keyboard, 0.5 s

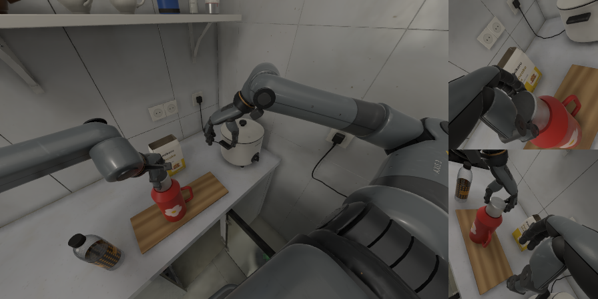R -8 314 389, 0 100 -1, -97 0 24, 60, tips 17 8 123, 27 85 125, 6 85 124, -16 85 121. L -224 420 320, 0 100 -1, 20 -1 -98, 53, tips 17 -12 124, 27 -82 125, 6 -82 125, -15 -76 121. Base. Camera 679, 0 67 74, 100 0 0

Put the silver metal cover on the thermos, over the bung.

L> r2 e1 z2 thumb -2 21 2 index 1 -14 1 middle 0 -10 1 ring 0 -2 0
